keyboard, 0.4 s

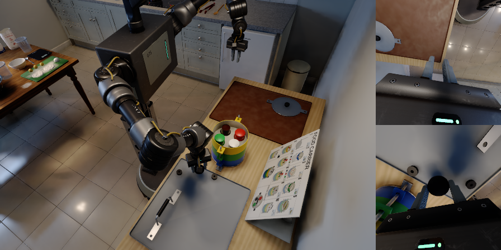R -12 940 546, 1 100 0, -96 1 -28, 51. L 234 721 1150, 0 100 0, -83 0 55, 22. Base. Camera 1013, -5 75 66, 100 7 0

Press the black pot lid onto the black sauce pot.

R> d24 r84 w29 x10
